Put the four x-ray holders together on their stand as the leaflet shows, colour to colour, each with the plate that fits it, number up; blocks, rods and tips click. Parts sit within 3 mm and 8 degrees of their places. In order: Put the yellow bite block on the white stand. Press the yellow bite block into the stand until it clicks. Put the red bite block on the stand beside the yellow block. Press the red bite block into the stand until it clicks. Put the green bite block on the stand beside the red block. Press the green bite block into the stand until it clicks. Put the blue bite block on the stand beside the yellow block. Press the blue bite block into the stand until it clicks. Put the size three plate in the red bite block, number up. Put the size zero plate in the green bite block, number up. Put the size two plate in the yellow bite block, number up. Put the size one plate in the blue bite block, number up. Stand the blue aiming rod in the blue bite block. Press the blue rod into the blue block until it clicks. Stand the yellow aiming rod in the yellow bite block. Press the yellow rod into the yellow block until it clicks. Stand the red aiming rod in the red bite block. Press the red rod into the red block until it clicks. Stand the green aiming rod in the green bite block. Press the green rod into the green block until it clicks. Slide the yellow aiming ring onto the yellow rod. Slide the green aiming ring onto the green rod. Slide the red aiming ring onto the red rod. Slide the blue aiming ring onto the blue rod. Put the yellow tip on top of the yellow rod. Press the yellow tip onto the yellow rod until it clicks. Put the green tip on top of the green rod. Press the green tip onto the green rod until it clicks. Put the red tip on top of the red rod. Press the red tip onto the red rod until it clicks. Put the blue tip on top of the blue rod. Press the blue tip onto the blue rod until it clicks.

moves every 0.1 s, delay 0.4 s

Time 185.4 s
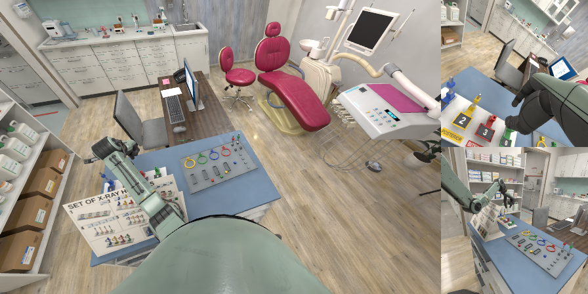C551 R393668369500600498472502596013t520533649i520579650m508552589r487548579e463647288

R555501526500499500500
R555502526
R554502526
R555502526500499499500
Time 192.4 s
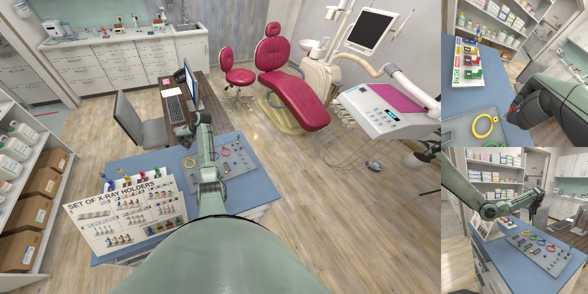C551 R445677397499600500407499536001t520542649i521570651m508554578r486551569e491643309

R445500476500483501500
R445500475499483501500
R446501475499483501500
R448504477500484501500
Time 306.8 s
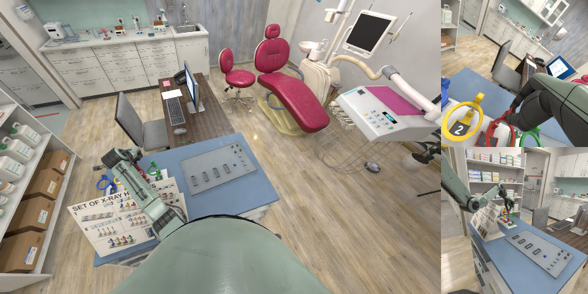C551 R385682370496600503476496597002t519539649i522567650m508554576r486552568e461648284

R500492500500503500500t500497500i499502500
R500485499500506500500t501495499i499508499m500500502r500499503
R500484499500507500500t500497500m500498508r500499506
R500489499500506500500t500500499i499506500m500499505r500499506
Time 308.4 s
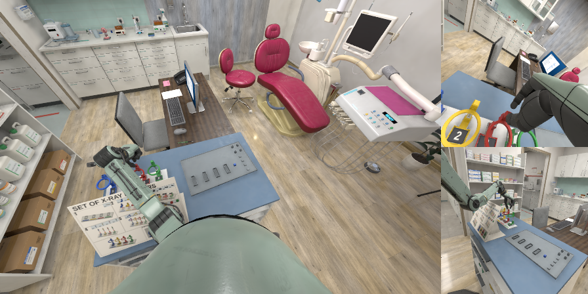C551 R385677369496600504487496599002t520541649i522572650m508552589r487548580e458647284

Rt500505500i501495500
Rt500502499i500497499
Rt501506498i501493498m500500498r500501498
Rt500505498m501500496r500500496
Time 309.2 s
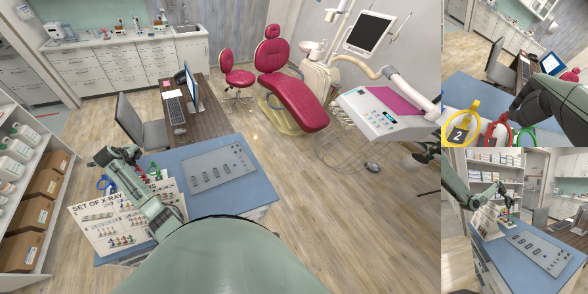C551 R385677369496600504487496599000t520548649i522563650m508553587r487549578e458647284

R500504500t500504499i500497499
R501504500r500501500
R501505500500502500500i500498499m500500501r500500501
R501506499500503500500t501505498i501497499m500500502r500500502
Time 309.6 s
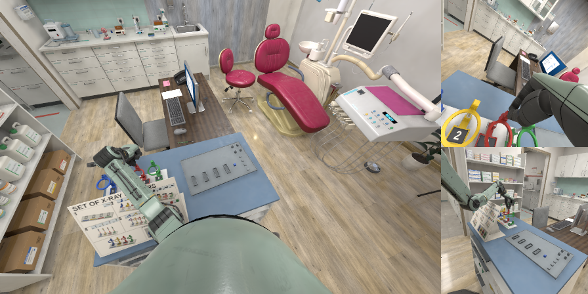C551 R385678369497600503486497599000t519548649i523563650m508553583r487549574e458646284

R500507499t500504499i500499500m500500503r500499502
R500508500m500500503r500499503
R501509500t500507499i500498499
R501510500t501508499i501496499m499500500r500501500
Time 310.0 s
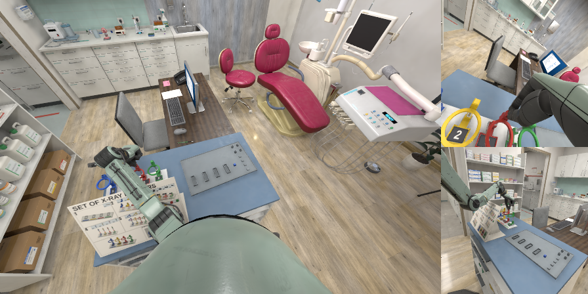C551 R385679369496600503488497599000t519547649i523561650m508553584r487549574e458647285

Rt501505499i501497499m500500499r500501499
Rt501503499i500501500m500500501r500500501
Rm500500502
Rm500500503r500499502
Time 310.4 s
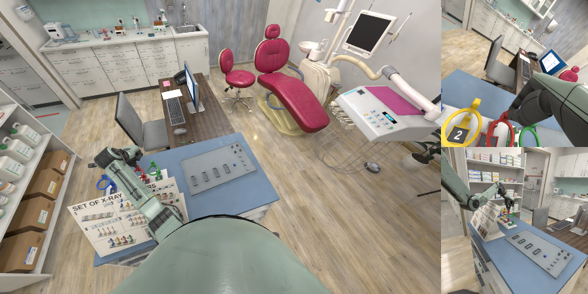C551 R385680369496600503489497599000t519548650i522562650m508553587r487549577e458647284

R501505500r500500502
R501497499t500499500i499504501
R503490500t500492500i498512501
R514487503t500487499i497520501
R529488505500499499500i498514499
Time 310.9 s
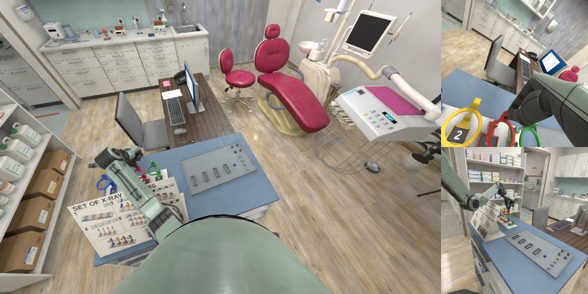C551 R385680369496600503489497599000t519547649i523562650m508552589r487548578e458647284

R543493507500498499500
R551498509499497500500i500501499
R553502510
R553503510499498499500
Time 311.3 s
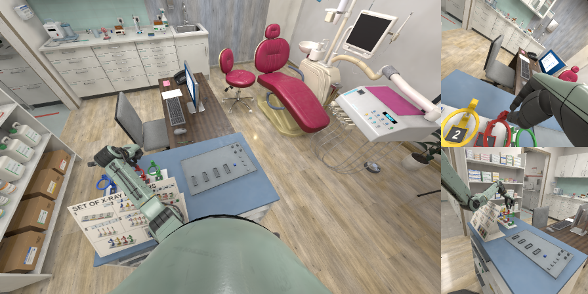C551 R390676370497600503488497599007t519538649i521576651m508553589r487549579e462648284

R553504510500497499500
R552504509500498499500
R553505509499498499500
R553505510499498499500
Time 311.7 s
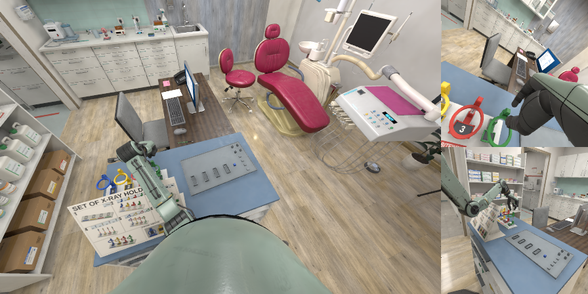C551 R411675374497600502485497599013t519534648i520579650m508553589r487549579e474654283

R553506510500498499500
R553507509500498499500
R552508509499498500500
R552508510500498500500
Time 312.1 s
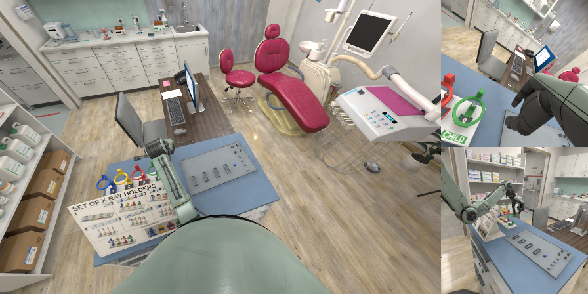C551 R435677378498600502481498598013t519534649i520579650m508553589r487549579e485658281

R553509509500498499500
R552510509500498499500
R552510509500498499500
R552511509499498499500
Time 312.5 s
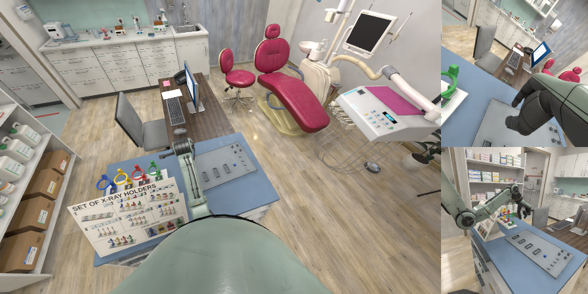C551 R458680383498600501477499597013t519534649i520579650m508553589r487549579e495660280

R551512509499498499500
R551513510500498499500
R551515509500498499500
R550517509500498499500
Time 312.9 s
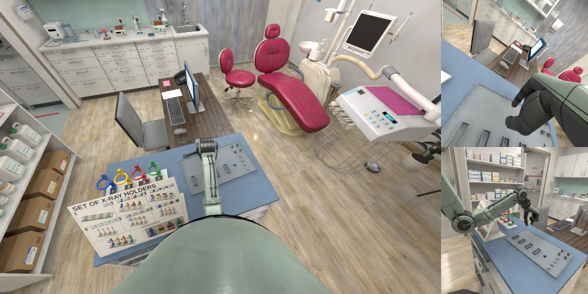C551 R481685387499600501474499597013t519534649i520579650m508553589r487549579e502661280

R549519508500498499500
R547522508500498500500
R543527508500498500500
R537531507501498499500
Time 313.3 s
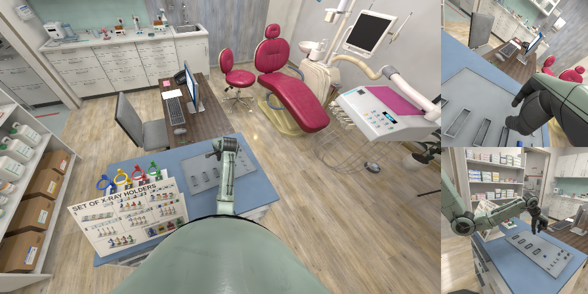C551 R504691391500600500470500596013t519534649i520579650m508553589r487549579e510659283

R523528504
R509522501
R502512500
hold
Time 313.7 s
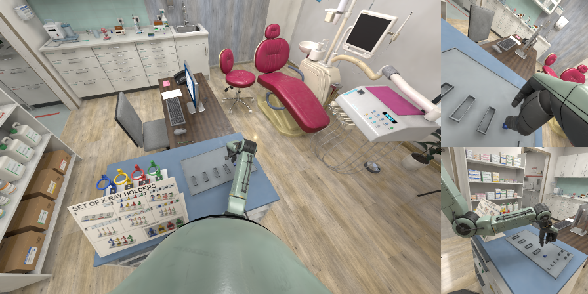C551 R523702395499600499467500594013t519534649i520579650m508553589r487549579e517657287

hold
R496507499500501500500
R494514498500502500500
R495517498
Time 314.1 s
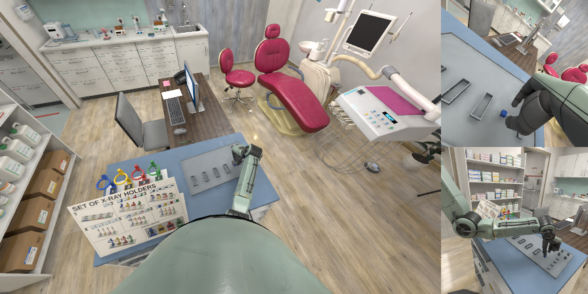C551 R528710396500600500467500594013t519534649i520579650m508553589r487549579e518657287

R498515499
R499509500
hold
hold
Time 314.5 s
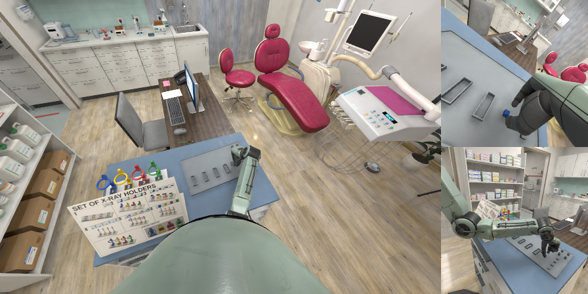C551 R526714396500600500468500595013t519534649i520579650m508553589r487549579e517657286

hold
hold
Rt500502500i500499500
Rt500505500i500496500
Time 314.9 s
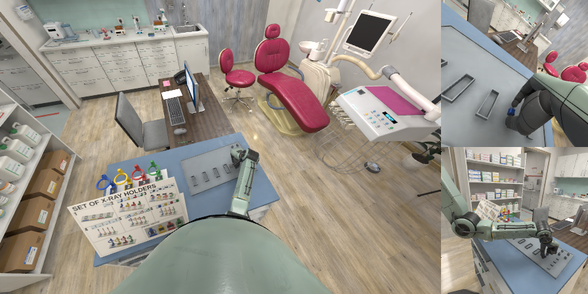C551 R526717395500600500468500595013t519534649i520579650m508553589r487549579e516658286

hold
Rt500504500i500495500
Rt500504500i500495500
Rt500504500
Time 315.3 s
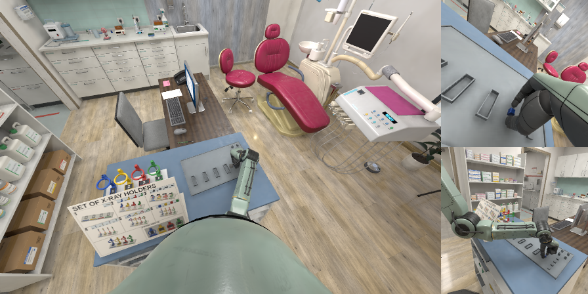C551 R526717395500600500468500595010t519536649i521577650m508553589r487549579e517658286

Rt500504500i500495500
Rt501500500i500499500
Rt501504498i501495498m500500499r500500499
Rt501506498i501494498m500500496r500500496
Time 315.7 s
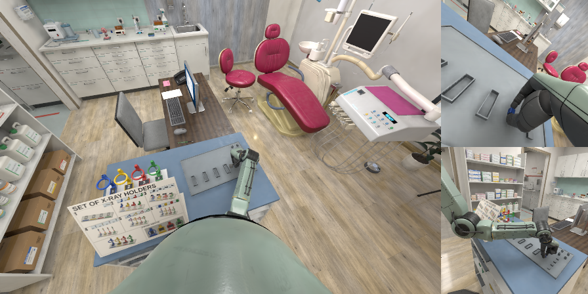C551 R526717395500600500468500595003t519541649i521572650m508553589r487549579e517658286

R500498500t500507498i501494498
R499490500m500500496r500500496
R496481499m500500496r500500497
R484471496m500500496r500500497
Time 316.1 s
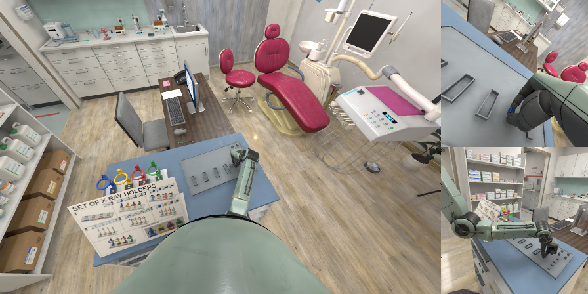C551 R526717395500600500468500595001t520541648i521570650m508553588r487549578e517658286

R470465494m500500496r500501497
R457466491500501500500
R447470489m500500497r500501497
R442474488
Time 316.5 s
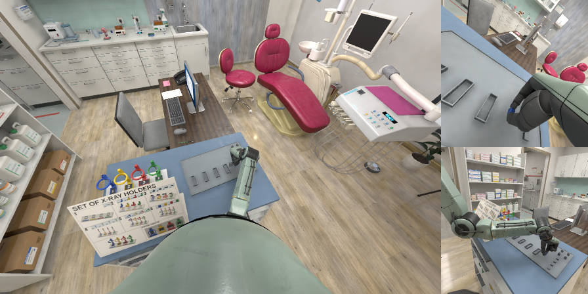C551 R523709395500600500468500595001t519541648i521570650m508553582r487549573e515658284

R441477488
R441480488500501501500
R441482487
R440484487
